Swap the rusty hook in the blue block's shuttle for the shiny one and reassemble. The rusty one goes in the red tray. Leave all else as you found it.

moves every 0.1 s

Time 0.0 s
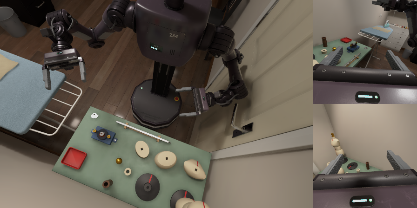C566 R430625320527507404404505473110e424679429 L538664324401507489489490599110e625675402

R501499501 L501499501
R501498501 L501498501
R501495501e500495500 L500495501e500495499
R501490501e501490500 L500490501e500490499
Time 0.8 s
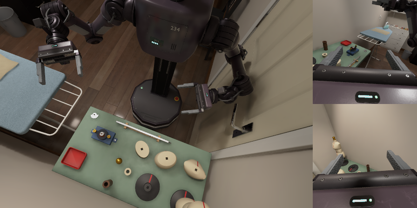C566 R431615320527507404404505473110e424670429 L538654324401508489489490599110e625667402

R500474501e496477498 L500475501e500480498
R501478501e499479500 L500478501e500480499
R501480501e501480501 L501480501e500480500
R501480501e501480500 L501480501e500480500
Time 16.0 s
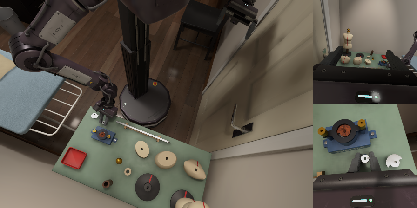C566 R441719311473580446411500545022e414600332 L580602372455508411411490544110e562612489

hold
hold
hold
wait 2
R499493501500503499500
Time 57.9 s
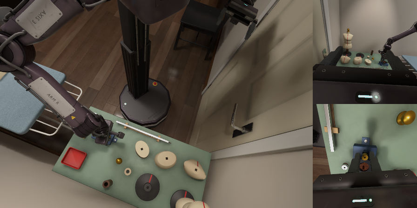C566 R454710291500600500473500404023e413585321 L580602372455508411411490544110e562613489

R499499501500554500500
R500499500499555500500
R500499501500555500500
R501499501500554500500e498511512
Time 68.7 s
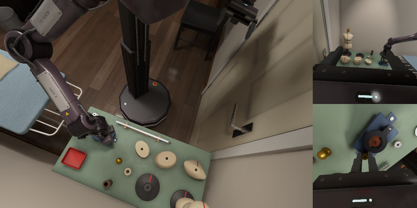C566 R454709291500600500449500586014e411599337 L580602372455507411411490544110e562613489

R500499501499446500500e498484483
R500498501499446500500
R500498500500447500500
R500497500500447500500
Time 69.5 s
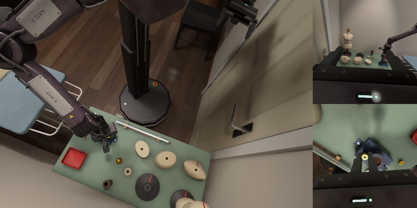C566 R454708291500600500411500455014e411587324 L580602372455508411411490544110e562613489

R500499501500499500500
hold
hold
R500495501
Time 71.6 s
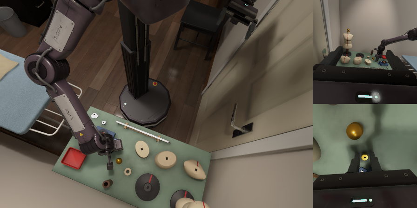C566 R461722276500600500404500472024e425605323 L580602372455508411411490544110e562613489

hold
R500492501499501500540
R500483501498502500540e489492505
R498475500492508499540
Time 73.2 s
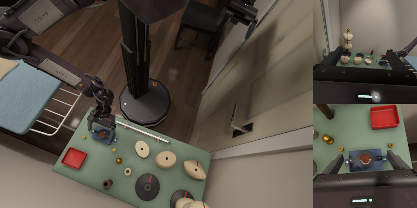C566 R444705293478579443407500536110e406588334 L580602372455508411411490544110e562613489

hold
R501507501500499500497
R501513501
R501512501
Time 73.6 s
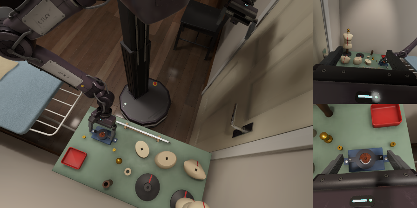C566 R444708293479579443407500536110e407591336 L580602372455508411411490544110e562613489

R500509501
hold
hold
R500499501500500500482
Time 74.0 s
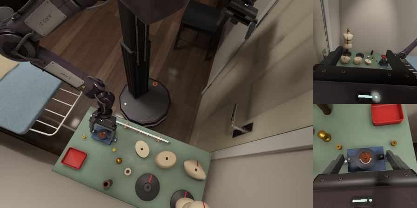C566 R444710293479579443406500535100e407593337 L580602372455508411411490544110e562613489

hold
hold
hold
R500500501500500500493
hold
R500500501500500500504
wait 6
R500492501
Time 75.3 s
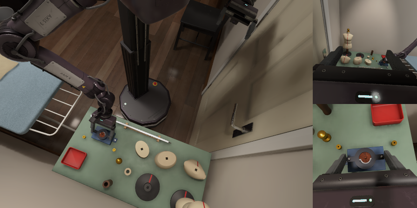C566 R444710293479579443407500536095e407593337 L580602372455507411411490544110e562613489

R500484499
R499483491500502500500
R498486482499504500500
R497491469500506500500
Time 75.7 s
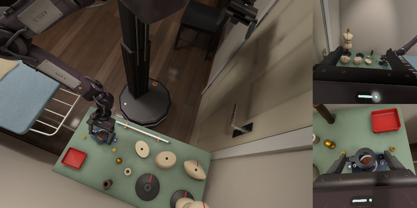C566 R444704287476579444408500539095e406588334 L580602372455507411411490544110e562613489

R497495458500507500500
R496500452500508500500
R496507452500509500500
R496518459500509500500
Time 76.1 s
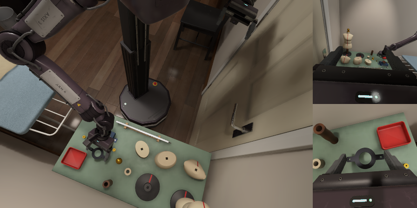C566 R443706266469579447414500551095e409596335 L580602372455508411411490544110e562613489

R498528469500508500500
R499532484500506500500
R500529495500504500500
R500519500499502500500
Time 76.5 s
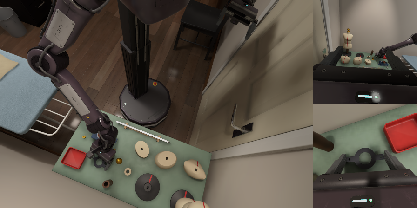C566 R443719259464579451419500558095e421609335 L580602372455508411411490544110e562613489

R500509501499500500512
R500504502500500500500
hold
hold
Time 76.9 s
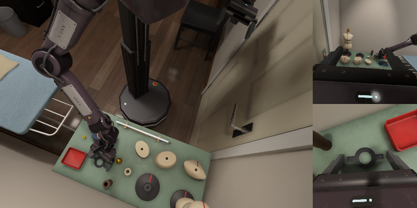C566 R443721259464579450419500558107e423611334 L580602372455507411411490544110e562613489

hold
hold
hold
R499489501500499500500
R499478502500497500460
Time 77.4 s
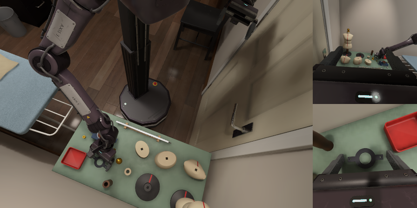C566 R443717259465579450418500557107e422610334 L580602372455508411411490544110e562613489

R500467507500495500460e476477505
R501461516500493500460
R502465528499492500500
R503475539500491501460
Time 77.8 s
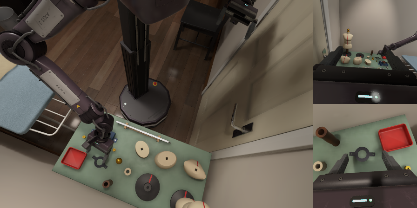C566 R443703268471579446412500548077e410596335 L580602372455507411411490545110e562613489

R504487547500491501460
R504495549500492500500
R503500546500493500500
R501503539500494500500
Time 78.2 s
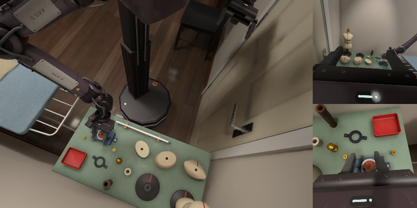C566 R444701288477579443407500537044e406585332 L580602372455507411411490544110e562613489

R501507525500496500500
R501510512500497500500
R500507505
hold
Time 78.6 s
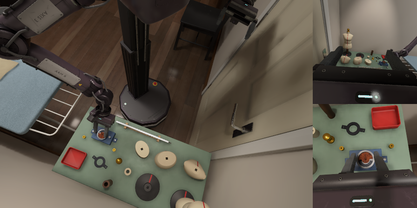C566 R444704293480579443406500534044e406587334 L580602372455508411411490544110e562613489

hold
hold
R500507501499500500475
R500513501
R500512502
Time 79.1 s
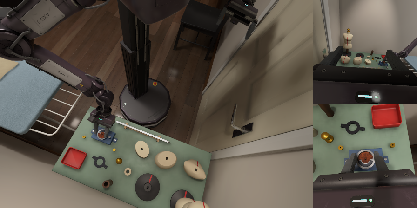C566 R444707293479579442406500534044e407591335 L580602372455508411411490544110e562613489

R500508501
hold
R500501501
R500500501500500500481
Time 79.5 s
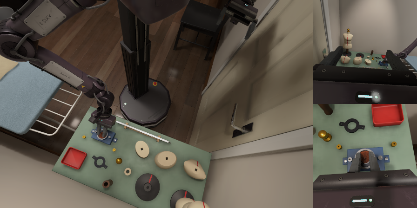C566 R444710293480579442406500534019e407593336 L580602372455508411411490544110e562613489

hold
hold
hold
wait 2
R500493500
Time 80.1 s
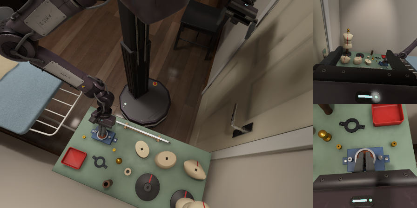C566 R444710293480579442406500534004e407593336 L580602372455508411411490544110e562613489

R499488500500501500500
R494486496500502500500
R487486490500502500500
R478488483500503500500
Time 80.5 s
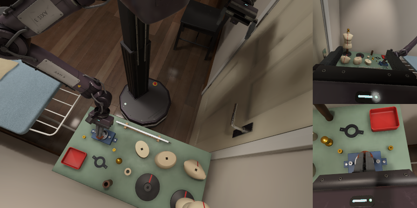C566 R441704291478579443407500536004e406586333 L580602372455507411411490544110e562613489

R470492476500504500500
R465496472500505500500e498484493
R462498470500505500500
R462499470500505501500
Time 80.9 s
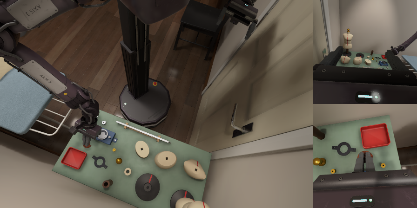C566 R427702278475579444409500542004e405579329 L580602372455508411411490544110e562612489

R464500471500505501500
R468502475500505500500
R474505480500504500500
R485510488
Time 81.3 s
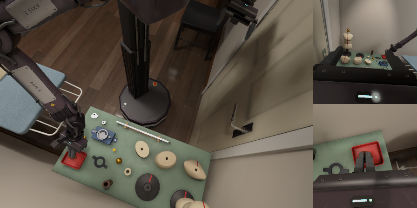C566 R413704265470579446412500548004e405580329 L580602372455508411411490544110e562612489

R494513496499501500500
R498508500
R500502502
hold
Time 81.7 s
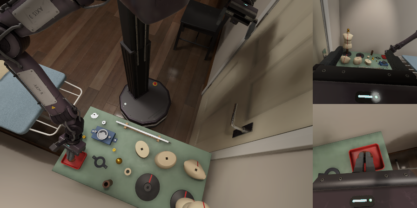C566 R411708264470579446413500549004e406585331 L580602372455508411411490544110e562612489

hold
R500508502
R499517502
R500519502500500500500
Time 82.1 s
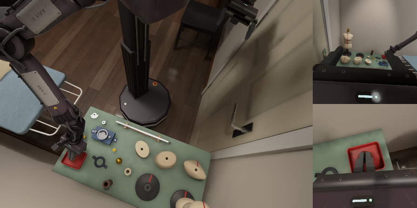C566 R411712264470579446413500549004e407590333 L580602372455508411411490544110e562612489

R501516501
R501511501
R500506502500500500515
hold
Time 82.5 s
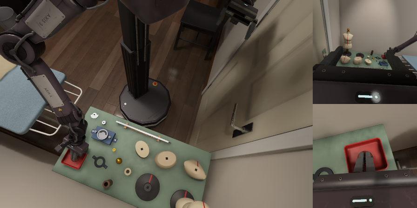C566 R411718264470579446413500549004e410596335 L580602372455508411411490544110e562612489

hold
hold
hold
hold
hold
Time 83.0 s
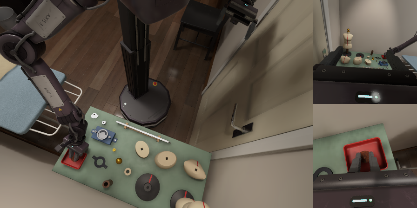C566 R411718264470579446413500549019e410596335 L580602372455508411411490544110e562612489

R500499501
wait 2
R500491501500500500525
R500484502
R501483506
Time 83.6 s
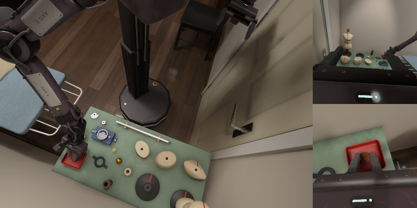C566 R411714265470579447413500549032e408592334 L580602372455508411411490544110e562612489

R504485513500499500500
R508488526500498500500
R512493540500498500500
R514497549500497500500
